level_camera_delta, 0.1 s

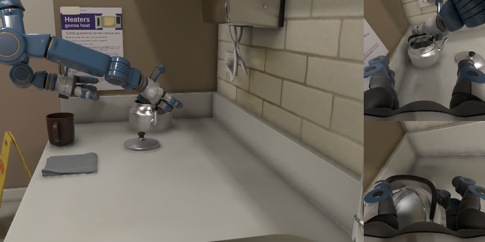R -49 252 1263, 67 51 54, 44 32 -84, 91, tips 0 -72 116, 15 57 117, -16 27 117. L -295 215 1227, 93 24 26, 24 12 -96, 115, tips 0 72 115, 15 -71 117, -16 -71 117. Camera 1261, 0 25 97, 100 0 0

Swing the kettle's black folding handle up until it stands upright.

R499498502503497498501t500500500i500500500m500500500 L500500500t500499501m500500500
